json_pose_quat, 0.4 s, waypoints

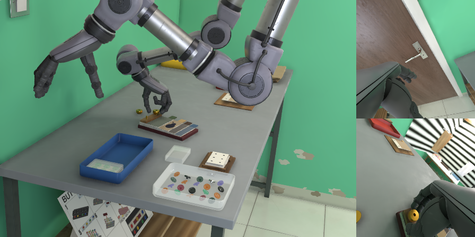R 349 -373 51, 0 0 -100, -98 -17 0, 30, tips 15 24 124, 22 69 125, 5 69 125, -11 40 66, -27 38 59. L 506 290 318, 0 0 -100, -100 0 0, 96, tips 15 12 123, 26 -105 124, 5 -106 125, -16 -106 122, -40 -102 103. Base. Camera 297 1235 626, -2 -94 -35, -100 0 6
{"right": {"position": [0.349, -0.373, 0.051], "rotation": [0.001, -0.766, 0.642, 0.002], "gripper": 0.030, "thumb": [0.015, 0.024, 0.124], "index": [0.022, 0.069, 0.125], "middle": [0.005, 0.069, 0.125], "ring": [-0.011, 0.040, 0.066], "little": [-0.027, 0.038, 0.059]}, "left": {"position": [0.506, 0.290, 0.318], "rotation": [0.000, -0.707, 0.707, 0.000], "gripper": 0.096, "thumb": [0.015, 0.012, 0.123], "index": [0.026, -0.105, 0.124], "middle": [0.005, -0.106, 0.125], "ring": [-0.016, -0.106, 0.122], "little": [-0.040, -0.102, 0.103]}, "base": [0.000, 0.000, 0.000]}

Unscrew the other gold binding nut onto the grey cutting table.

{"right": {"position": [0.348, -0.373, 0.050], "rotation": [0.001, -0.771, 0.637, 0.000], "gripper": 0.017, "thumb": [0.015, 0.030, 0.124], "index": [0.022, 0.062, 0.125], "middle": [0.005, 0.061, 0.125], "ring": [-0.012, 0.040, 0.066]}, "left": {"position": [0.506, 0.290, 0.317]}}
